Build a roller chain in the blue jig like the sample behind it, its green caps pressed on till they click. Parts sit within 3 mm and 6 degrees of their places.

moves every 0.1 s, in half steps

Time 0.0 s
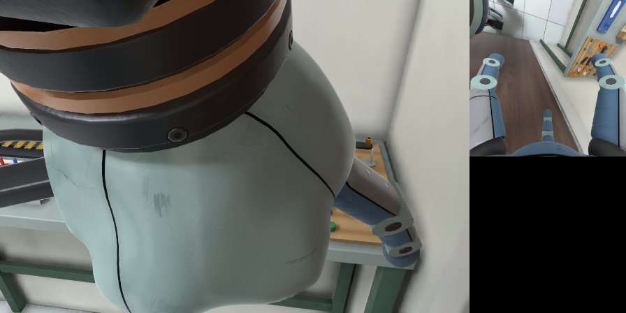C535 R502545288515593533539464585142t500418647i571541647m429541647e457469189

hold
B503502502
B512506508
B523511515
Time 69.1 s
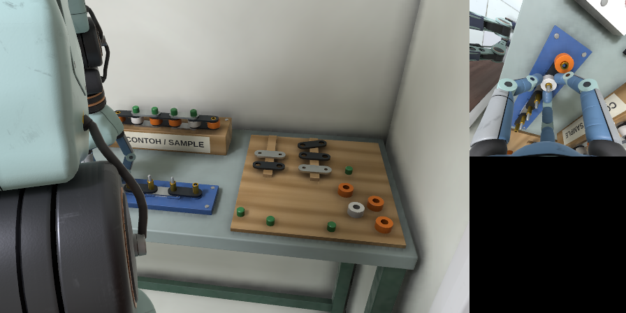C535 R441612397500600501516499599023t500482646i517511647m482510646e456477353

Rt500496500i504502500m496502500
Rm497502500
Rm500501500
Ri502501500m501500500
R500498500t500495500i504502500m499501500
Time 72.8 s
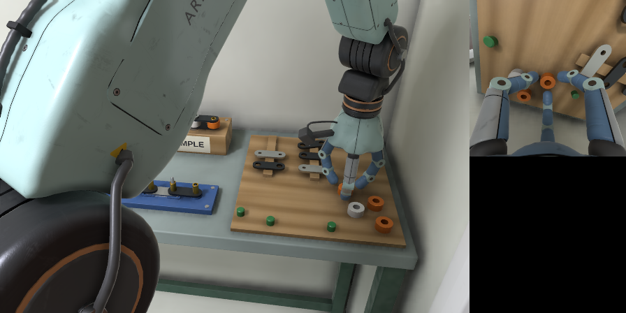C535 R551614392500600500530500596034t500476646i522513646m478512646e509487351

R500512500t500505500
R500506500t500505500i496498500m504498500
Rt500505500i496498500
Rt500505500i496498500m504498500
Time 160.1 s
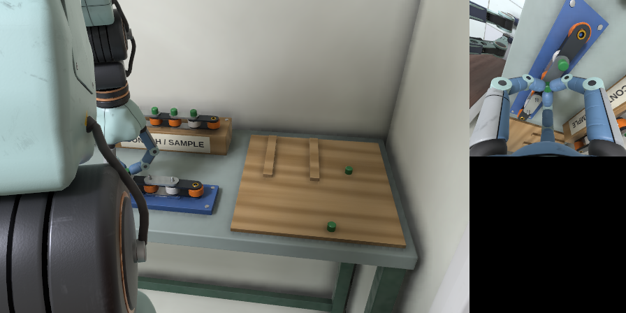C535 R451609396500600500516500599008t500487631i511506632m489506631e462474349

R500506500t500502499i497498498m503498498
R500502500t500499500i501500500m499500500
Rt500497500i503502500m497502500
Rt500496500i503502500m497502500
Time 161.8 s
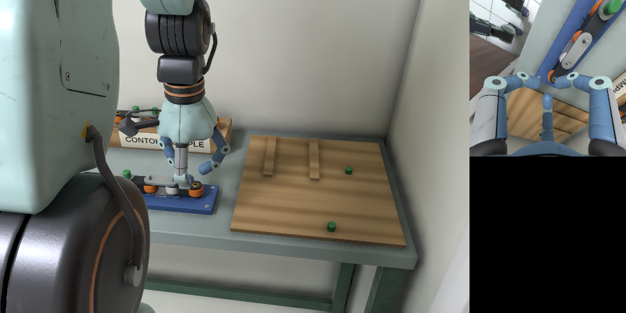C535 R485603386499600501516500599024t500480632i518510633m482510633e476468339

R601502472
R601504469
R601506469
R600510470
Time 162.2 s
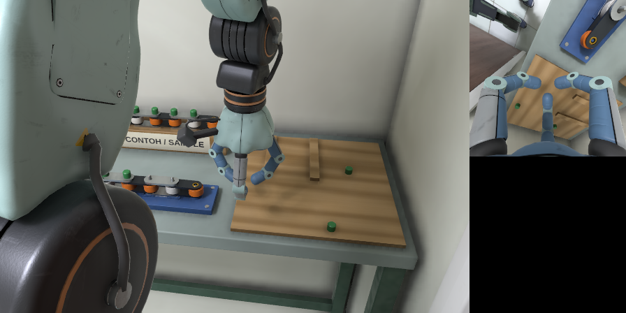C535 R507604379499600501516500599024t500480632i518510633m482510633e484468338

R601512472
R601516472
R598520471
R590528473
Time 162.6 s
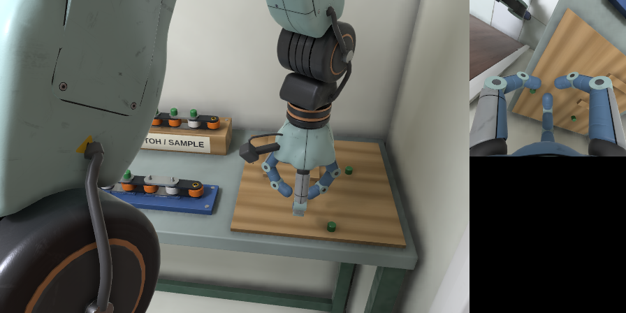C535 R528607373499600500516500599024t500480632i518510633m482510633e495472339

R576534478
R547532487
R520524494
R506512499
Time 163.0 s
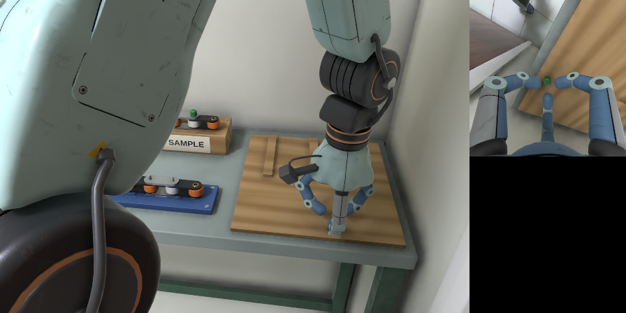C535 R539614369500600500516500599024t500480632i518510633m482510633e504477341

hold
hold
hold
R500512500
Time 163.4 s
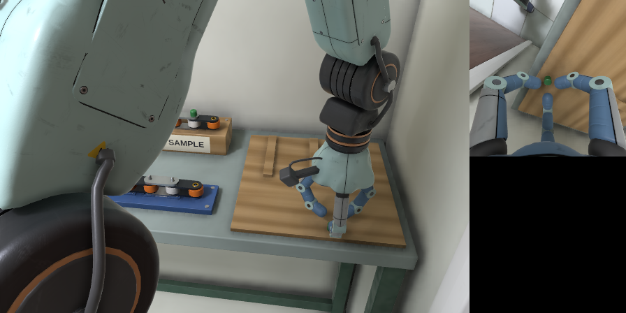C535 R540614369500600500516500599024t500480632i518510633m482510633e504477341

R500524500
R500522500
R500512500
hold
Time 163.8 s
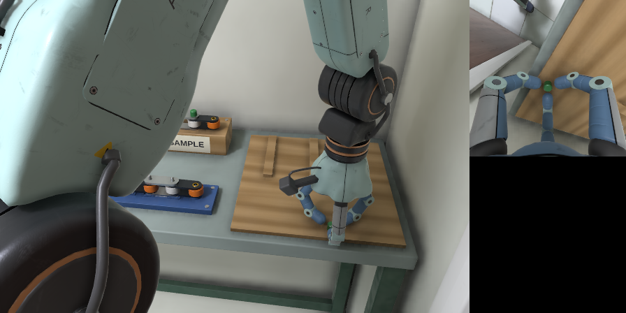C535 R540618369500600500516500599024t500480632i518510633m482510633e506479343

hold
R500500500t500505500i496497500m504498500
hold
Rt500505500i496498500m504498500
Rt500504500i495498500m504497500
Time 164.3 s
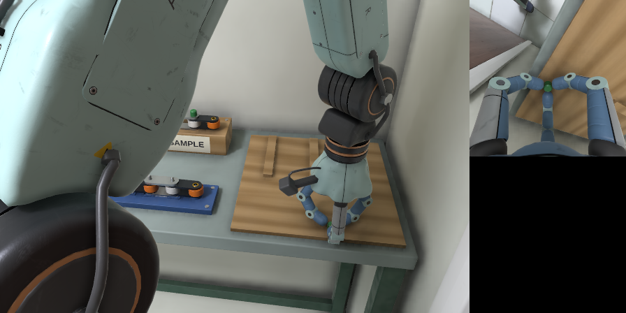C535 R540618369500600500516500599016t500485632i514508633m486508633e506480344

Rt500504500i495498500m504497500
Rt500504500i496497500m505497500
Rt500501499i498498498m503499498
Rt500504496i493496494m507496494
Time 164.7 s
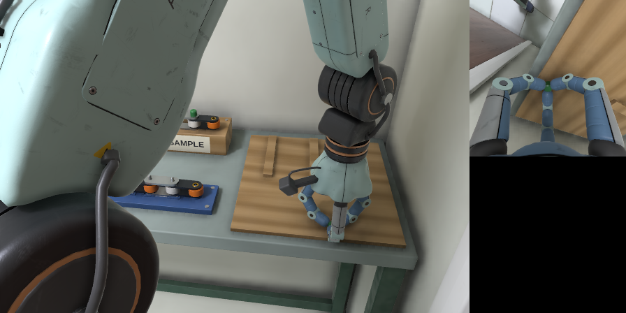C535 R540618369500600500516500599010t500487633i512507634m488507634e506479343

Rt500507493i489494490m511494490
Rt500508494i488493491m511494491
hold
R498490501
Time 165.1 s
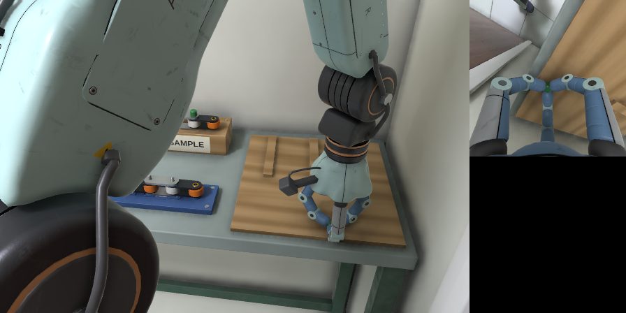C535 R540618369500600500516500599008t500488631i511506632m489506631e506480344

R490478503
R469464510
R446454517
R428456522
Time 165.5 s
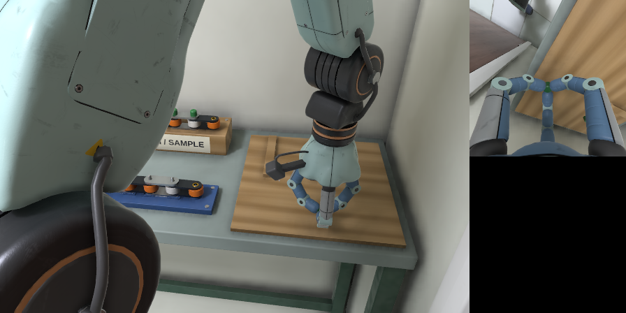C535 R533611371501600500516500599008t500488631i511506632m489506631e499474340

R418466525
R413476528
R411482529
R409486530
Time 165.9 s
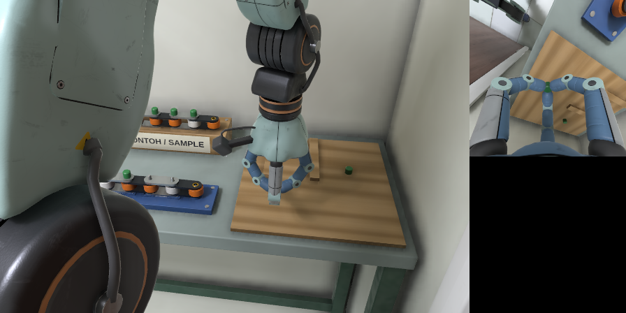C535 R514605377501600500516500599008t500488631i511506632m489506631e487469338

R409488530
R408492528
R409494530
R409498530
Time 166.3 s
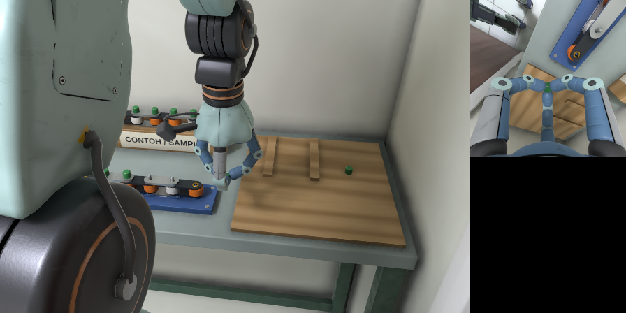C535 R494603384501600500516500599008t500488631i511506632m489506631e479468338

R409500530
R409502530
R409506530
R415512527
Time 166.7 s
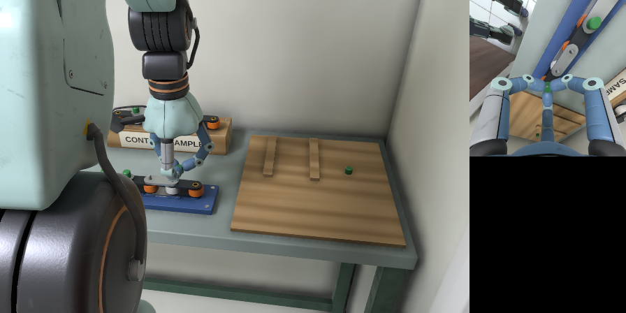C535 R474603390501600500516500599008t500488631i511506632m489506631e471469342

R423516525
R448516516
R473514509
R490510503
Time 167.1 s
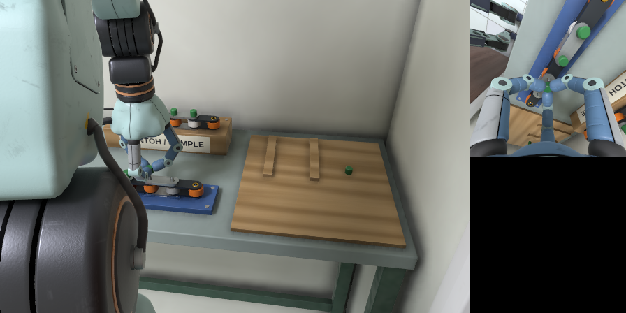C535 R462607394500600500516500599008t500488631i511506632m489506631e466472346

hold
hold
hold
R502502499
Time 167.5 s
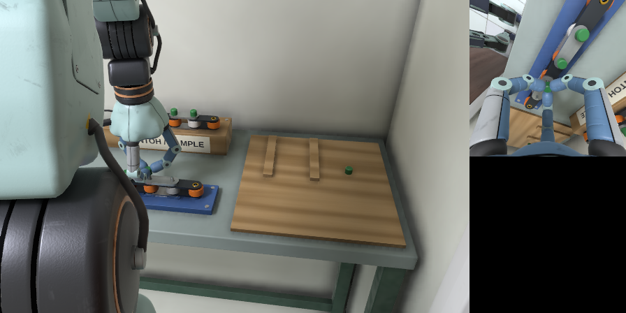C535 R462607394500600500516500599008t500488631i511506632m489506631e466472347

R502504499
R500506500
R500508500
R500510500
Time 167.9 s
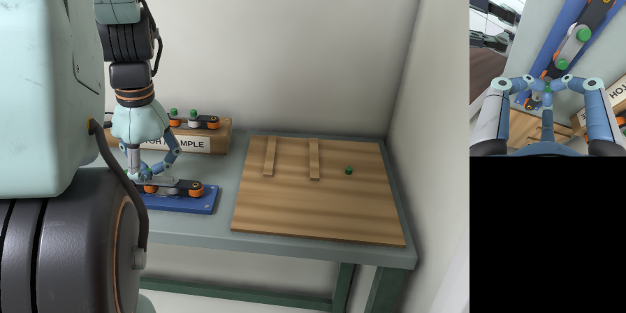C535 R462608394500600500516500599008t500488631i511506632m489506631e466472348

R500510500t500506497i492494494m508495495
Rt500502499i497498498m503498498
Rt500499500i501500500m499500500
Rt500497500i503502500m497502500
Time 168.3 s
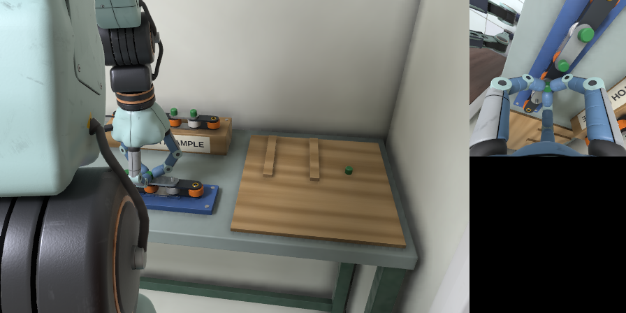C535 R462610394500600500516500599010t500487632i511506632m488506632e466473349

Rt500496500i503502500m497502500
hold
Ri502501500m498501500
Rt500499500i502501500
R502498499t500497500i503502500m497502500
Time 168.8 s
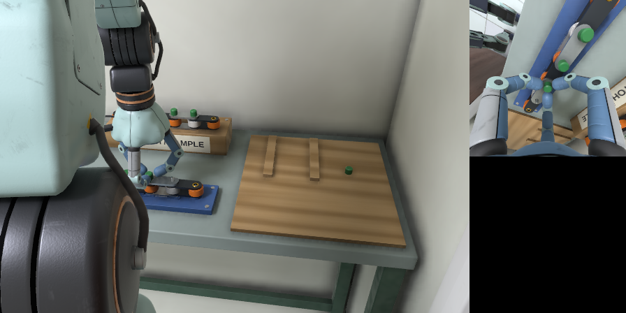C535 R462610394500600500516500599018t500483632i515508632m485508632e466473349

R514488502t500497501
R531476504i502501501m498502501
R561474509
R591476513
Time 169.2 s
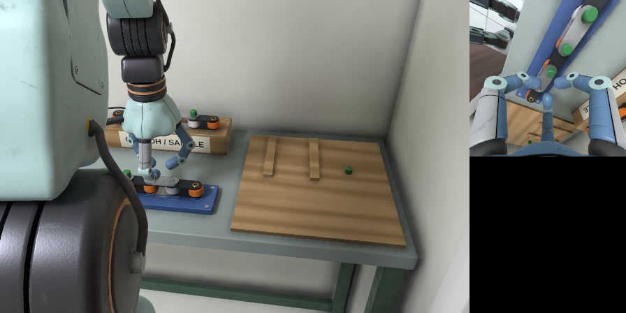C535 R469606395500600500516500599024t500480633i517510633m483510633e470471346

R606482517
R608488516
R605494515
R608496516
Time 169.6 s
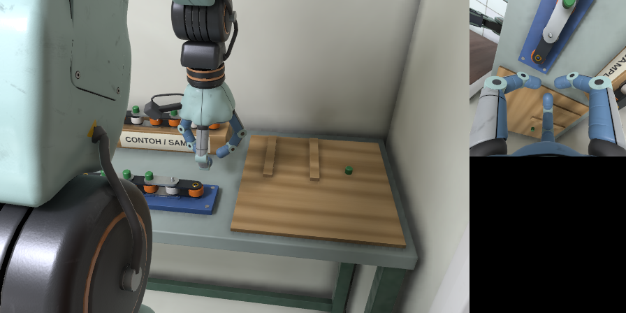C535 R492603398499600500516500599024t500480633i517510633m483510633e479472346

R608498516
R605502515
R608504516
R608506516
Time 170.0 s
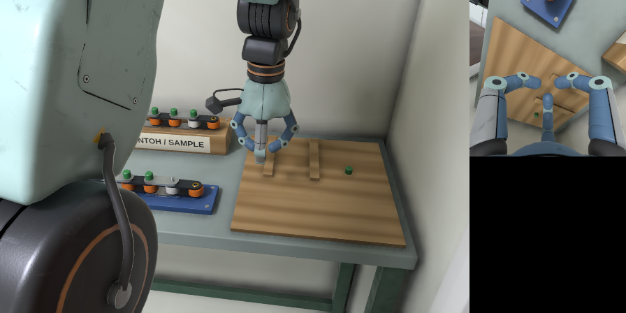C535 R516603402499600500516500599024t500480633i517510633m483510633e489476349

R608510516
R608514516
R605518515
R600522515
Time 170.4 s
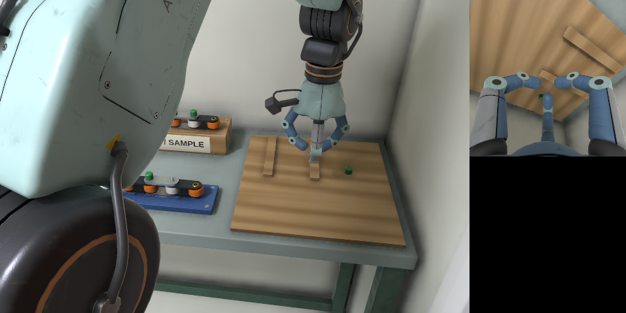C535 R540605405499600500516500599024t500480633i517510633m483510633e501485353

R591530513
R576538512
R545534508
R519526501
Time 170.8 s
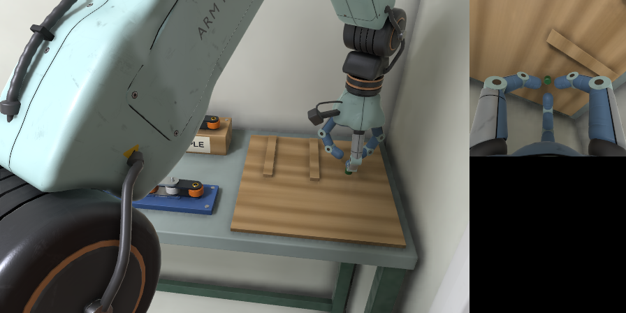C535 R556613407500600500516500599024t500480633i517510633m483510633e511495357

R503512501
hold
hold
R500500500
R500502500
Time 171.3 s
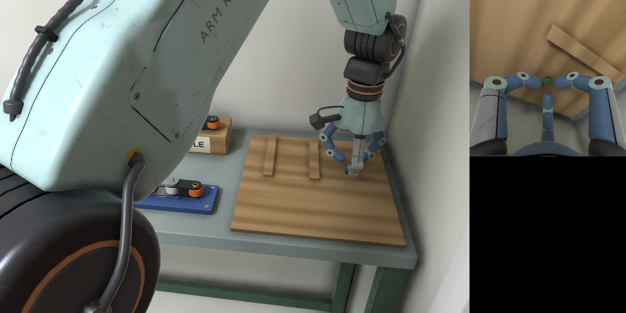C535 R556614407500600500516500599024t500480633i517510633m483510633e512496358

R500512500
R500522500
R500520500
R500512500
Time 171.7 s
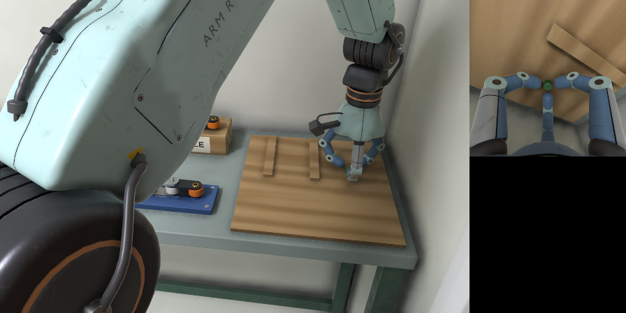C535 R556618407500600500516500599024t500480633i517510633m483510633e513498359

hold
hold
R500500500t500506500i495497500m504497500
hold
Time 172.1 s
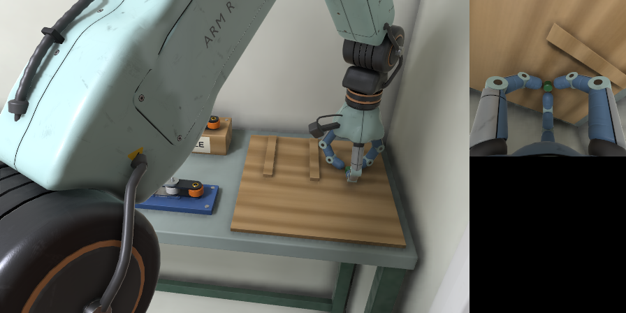C535 R556618407500600500516500599019t500483633i515509633m484509633e513498359

Rt500505500i495497500m505497500
Rt500504500i495497500m505497500
Rt500504500i495497500m505497500
Rt500499500i499500500m502499500
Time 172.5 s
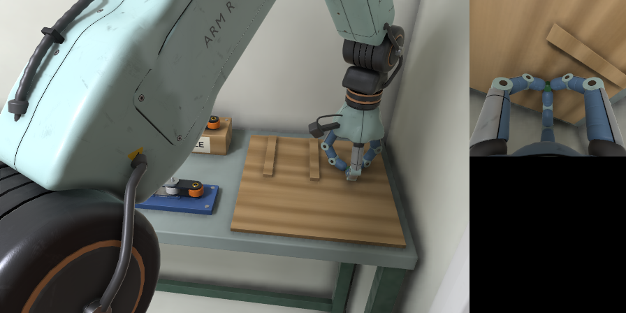C535 R556618407500600500516500599010t500487634i512507634m488507634e513498359

Rt500502497i495497495m505497496
Rt500506495i490494492m509495492
R498500501t500508494i489494491m510494491
R497490499t500506496i492495494m508496494
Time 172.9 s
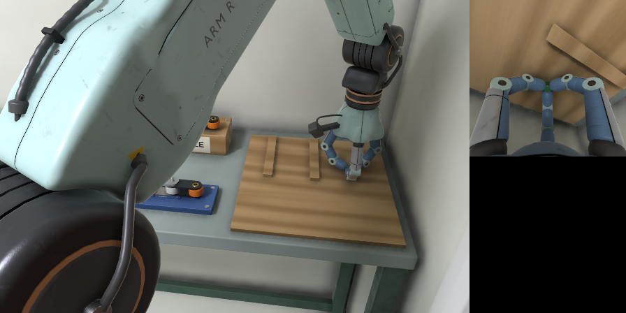C535 R556618407500600500516500599009t500487632i510506632m489506632e513498359

R492478497
R469464493m507496495
R443454490
R423456486
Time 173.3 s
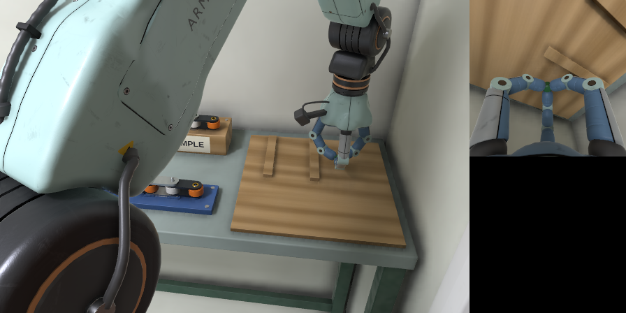C535 R547610406501600500516500599009t500487632i511506632m489506632e508491356

R410466484m508496495
R406474484
R403480483t500507496i491494493m509495494
R400486482t500506497i492494494m508496495
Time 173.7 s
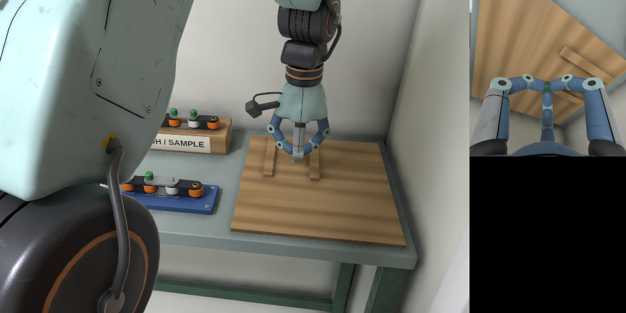C535 R526604402501600500516499599009t500487632i511506632m490506632e496480351

R400488482m507496495
R400492482
R400494482t500507496i491494493m508495494
R402498481t500506496i492495494m508496495
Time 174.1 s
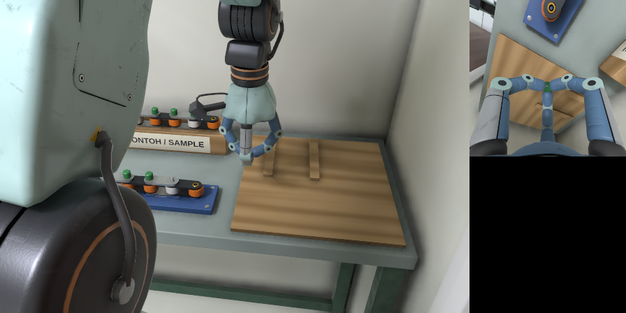C535 R504603398501600500516499599009t500487632i511506632m489506632e485474347

R402500481m507496495
R400502482i491494493m508495494
R403506483i492494494m508496495
R408510483t500507496i491494493m509495494
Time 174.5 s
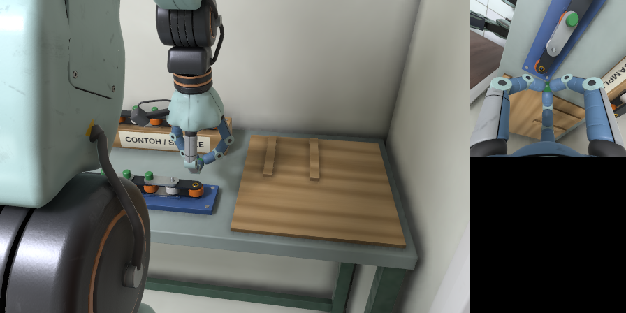C535 R482604395501600500516499599009t500487632i511506632m490506632e476471344

R420514486t500508495i489493492m510494493
R445516490i489493491m510494492
R472516494t500507496i491494493m509495494
R490510498t500506497i492494494m507496495
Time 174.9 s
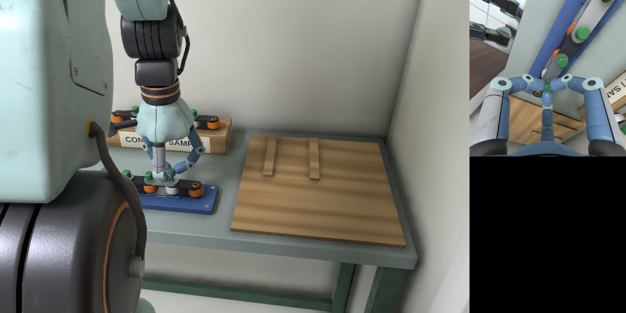C535 R472607393500600500516500599008t500487632i511506632m490506632e471471345

hold
hold
R501502502
R501504502
